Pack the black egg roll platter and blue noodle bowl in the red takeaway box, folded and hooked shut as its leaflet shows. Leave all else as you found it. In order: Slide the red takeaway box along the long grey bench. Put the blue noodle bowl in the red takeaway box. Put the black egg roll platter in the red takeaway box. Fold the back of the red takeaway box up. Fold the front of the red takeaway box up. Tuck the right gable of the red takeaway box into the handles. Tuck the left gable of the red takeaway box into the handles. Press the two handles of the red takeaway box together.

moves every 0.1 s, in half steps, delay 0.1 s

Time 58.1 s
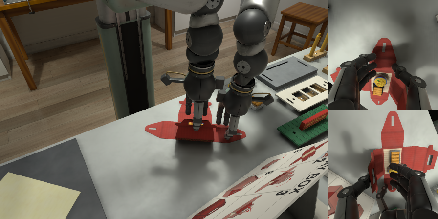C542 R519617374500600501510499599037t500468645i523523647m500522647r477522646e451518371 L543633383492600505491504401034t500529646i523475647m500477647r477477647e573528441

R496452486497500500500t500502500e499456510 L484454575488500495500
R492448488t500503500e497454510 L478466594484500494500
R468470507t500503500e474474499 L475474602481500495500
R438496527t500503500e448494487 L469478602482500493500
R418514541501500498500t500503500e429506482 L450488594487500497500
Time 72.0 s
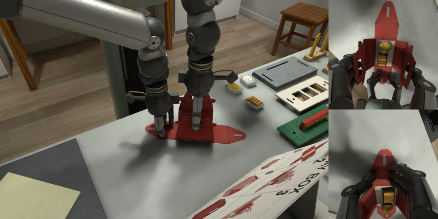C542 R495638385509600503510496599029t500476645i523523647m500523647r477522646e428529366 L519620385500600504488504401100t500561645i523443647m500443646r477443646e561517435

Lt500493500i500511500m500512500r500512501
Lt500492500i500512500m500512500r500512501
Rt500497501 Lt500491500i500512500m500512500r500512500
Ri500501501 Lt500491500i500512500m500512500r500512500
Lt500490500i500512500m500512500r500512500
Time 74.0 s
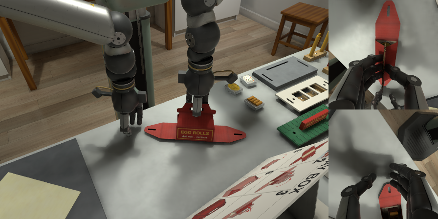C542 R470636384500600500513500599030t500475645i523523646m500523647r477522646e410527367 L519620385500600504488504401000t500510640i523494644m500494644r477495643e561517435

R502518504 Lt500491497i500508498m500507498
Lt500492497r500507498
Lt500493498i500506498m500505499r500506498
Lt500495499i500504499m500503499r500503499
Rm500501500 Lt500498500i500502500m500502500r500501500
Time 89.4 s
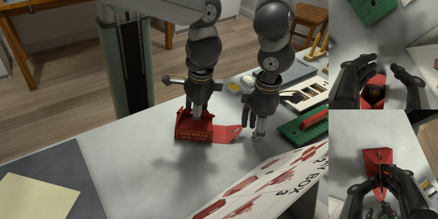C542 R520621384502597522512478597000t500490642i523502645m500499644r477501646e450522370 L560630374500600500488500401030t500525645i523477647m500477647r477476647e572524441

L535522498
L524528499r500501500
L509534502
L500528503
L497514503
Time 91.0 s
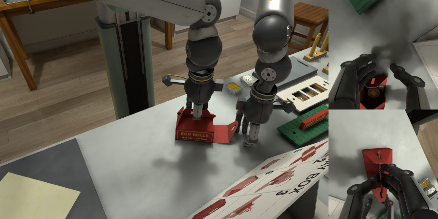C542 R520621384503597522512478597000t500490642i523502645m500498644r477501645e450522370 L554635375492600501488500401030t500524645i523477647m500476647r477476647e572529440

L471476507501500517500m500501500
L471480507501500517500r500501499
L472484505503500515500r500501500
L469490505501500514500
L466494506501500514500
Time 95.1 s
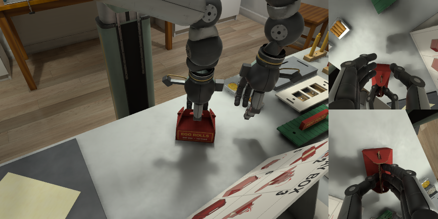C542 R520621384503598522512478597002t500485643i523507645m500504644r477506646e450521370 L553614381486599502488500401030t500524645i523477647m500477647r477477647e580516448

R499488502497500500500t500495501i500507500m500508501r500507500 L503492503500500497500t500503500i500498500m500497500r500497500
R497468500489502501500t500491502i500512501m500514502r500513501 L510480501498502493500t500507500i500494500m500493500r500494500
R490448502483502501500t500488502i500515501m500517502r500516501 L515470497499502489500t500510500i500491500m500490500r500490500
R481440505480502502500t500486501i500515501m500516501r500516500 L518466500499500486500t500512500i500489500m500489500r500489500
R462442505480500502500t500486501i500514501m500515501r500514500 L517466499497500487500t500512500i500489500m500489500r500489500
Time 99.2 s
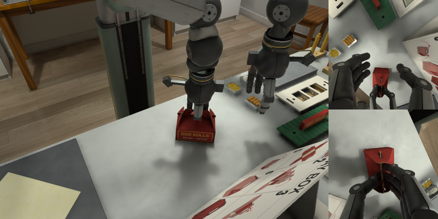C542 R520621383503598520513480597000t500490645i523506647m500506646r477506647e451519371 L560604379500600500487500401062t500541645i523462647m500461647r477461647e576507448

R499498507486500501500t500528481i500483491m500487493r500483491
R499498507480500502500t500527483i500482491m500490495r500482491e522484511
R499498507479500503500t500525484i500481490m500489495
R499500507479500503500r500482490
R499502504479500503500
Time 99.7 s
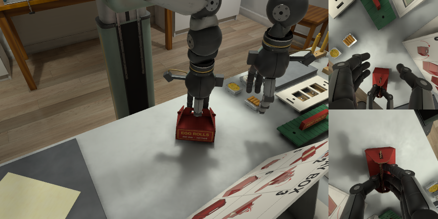C542 R521620385500600504513496599000t500494643i523506647m500503644r477506647e455515373 L560604380500600500487500401062t500541645i523462647m500461647r477461647e576507448

R499502504480500502500
R499502504480500502500
R499502502486500501500
hold
R497504500
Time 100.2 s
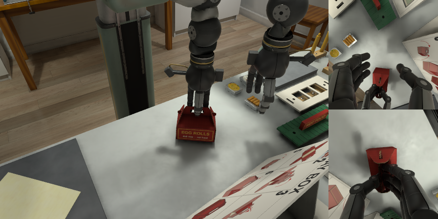C542 R521620385499600492513508599000t500493644i523505646m500503644r477505646e459513375 L560604380500600500487500401062t500541645i523462647m500461647r477461647e576507448

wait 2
R497506497496500502500
R497508495
R497508495494500500500
R497508495492500501500
R497508495490500502500i500482491m500490496r500483491
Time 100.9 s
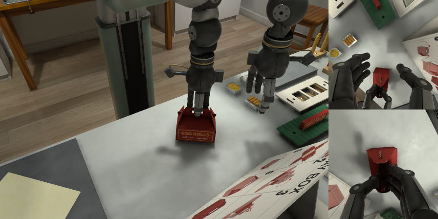C542 R521620384499600490513510599000t500492644i523505646m500503644r477505646e460513376 L560604380500600500487500401062t500541645i523462647m500461647r477461647e576507448

R497508495492500501500
R497508497492502501500
hold
R497506500496500502500
hold
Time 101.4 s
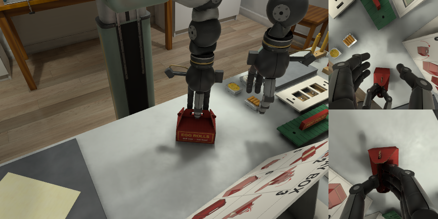C542 R521621384498599486514514598000t500492644i523505646m500503644r477505646e461513376 L560604380500600500487500401062t500541645i523462647m500461647r477461647e576507448

hold
Rt500515492i500491496m500495498r500491496
Rt500501500i500499500m500499500r500499500
Rt500499500i500501500m500501500r500501500
R497504500497500500500
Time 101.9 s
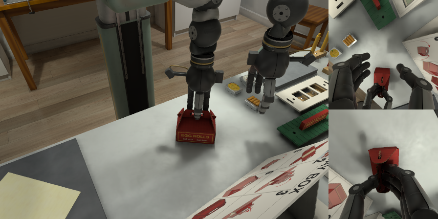C542 R521621383498599485514515598000t500489645i523506647m500503644r477506646e461513377 L560605379500600500487500401062t500541645i523462647m500461647r477461647e576507448

Rt500501499i500501499m500502500r500501499
Rt500500499i500501500m500503501r500501500
R497502503t500496499i500506500m500507501r500506500
Rt500493499i500511500m500513502r500511500
Rt500492500m500515503r500510500
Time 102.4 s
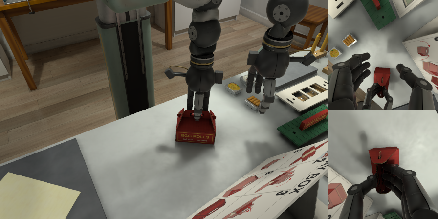C542 R520622383498599484514516598002t500487644i523509646m500507644r477509646e462513377 L560604379500600500487500401062t500541645i523462647m500461647r477461647e576507448

Rt500495500i500506500m500508502r500505500
Rt500499501m500502502
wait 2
Rm500499500
R500492500503500500500t500496500i500504501m500504500r500504501
R498480499508500499500
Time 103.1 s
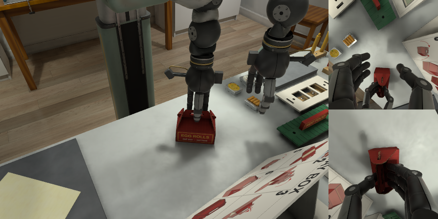C542 R520622384498599484514516598016t500482645i523516646m500516647r477516646e462513377 L560604379500600500487500401062t500541645i523462647m500461647r477461647e576507448

R498468499511500499500
R498462499513500497500
R497456500515500497500r500501500
R497454500514500499500
R499464502511500499500
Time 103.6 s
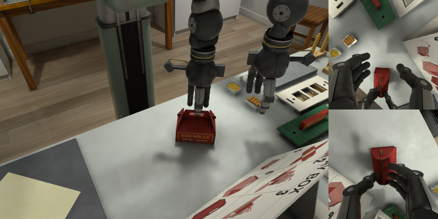C542 R520613383500600495514505599024t500479645i523520647m500520647r477520647e455510375 L560604379500600500487500401062t500541645i523462647m500461647r477461647e576507448

hold
R499496502
hold
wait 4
R497500500
R496500502
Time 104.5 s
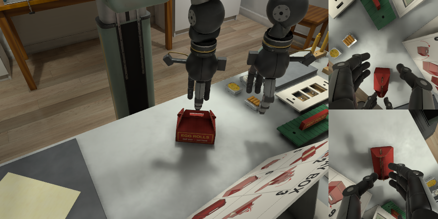C542 R520609383500600500514500599024t500478645i523520647m500520647r477520647e453508374 L560604379500600500487500401062t500541645i523462647m500461647r477461647e576507448

hold
hold
hold
R487494503t500497500i500503500m500503500r500503500e496492502
R476488503t500493500i500507500m500506500r500507500
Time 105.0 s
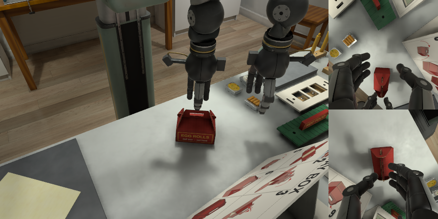C542 R519609383500600500514500599025t500478645i523520647m500521647r477520647e452507374 L560605379500600500487500401062t500541645i523462647m500461647r477461647e576507448

R464482506t500490500i500510500m500509500r500510500
R456480505t500488500i500511500m500511500r500511500
R451478506t500488500i500512500m500512500r500512500
R452478507t500489500i500510500m500511500r500510500
R452480507499498502500
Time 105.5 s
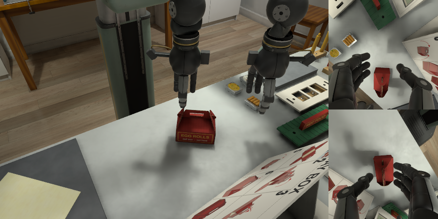C542 R509604384500600500514500599050t500466645i523534647m500533647r477534647e443504373 L560604379500600500487500401062t500541645i523462647m500461647r477461647e576507448

R454480505
R454478505
R455480507
R462482505
R472486505
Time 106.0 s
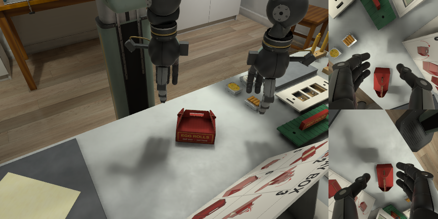C542 R496598385500600499513501599061t500460645i523538647m500539647r477538647e429501372 L559604379500600500487500401062t500541645i523462647m500461647r477461647e576507448

R486492504
hold
hold
hold
hold
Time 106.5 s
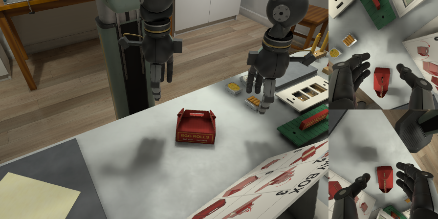C542 R494598386500600499513501599061t500460645i523538647m500539647r477538647e427501372 L560605379500600500487500401062t500541645i523462647m500461647r477461647e576507448

hold
hold
hold
hold
hold
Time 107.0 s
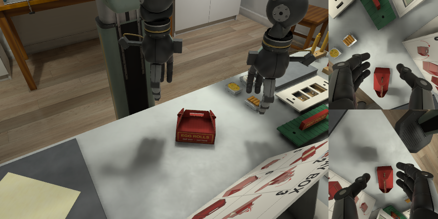C542 R494598386500600499513501599061t500460645i523538647m500539647r477538647e427501372 L560604379500600500487500401062t500541645i523462647m500461647r477461647e576507448

hold
hold
hold
hold
hold
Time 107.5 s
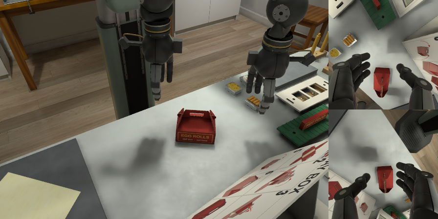C542 R494598386500600499513501599061t500460645i523538647m500539647r477538647e427501372 L560604379500600500487500401062t500541645i523462647m500461647r477461647e576507448

done
